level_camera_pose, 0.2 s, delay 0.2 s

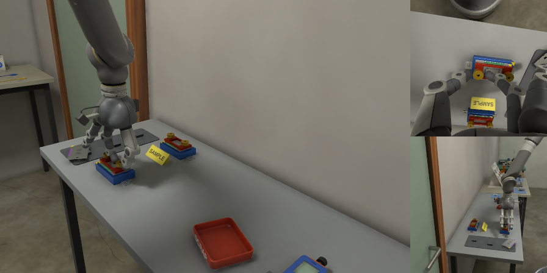R -208 396 715, 0 100 0, -73 0 68, 28, tips 0 -27 175, 30 122 159, 0 24 178, -30 125 157. Camera 457, 2 41 91, 100 -4 0
R448599429500600500427500568028t500500500i500500500m500500500r500500500

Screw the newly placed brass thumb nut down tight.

R448599429500600500400500491028i500503497
